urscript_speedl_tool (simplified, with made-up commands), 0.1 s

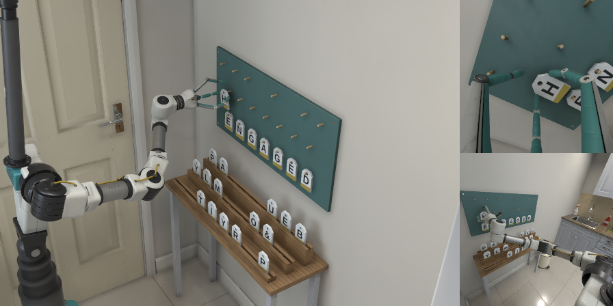R -15 1070 2242, 84 1 54, -1 100 -1, 62, tips 0 -38 199, 32 19 199, -32 19 199. Base. Camera 1536, 1 52 85, 100 -1 0

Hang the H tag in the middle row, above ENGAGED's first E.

speedl(in_tool([-0.004, 0.004, 0.061, 0.00, 0.00, 0.00]), a=5)
rq_move(186)
set_thumb([0.000, 0.000, 0.000])
set_index([0.000, 0.000, 0.000])
set_middle([0.000, 0.000, 0.000])
set_base([0.000, 0.000, 0.00])
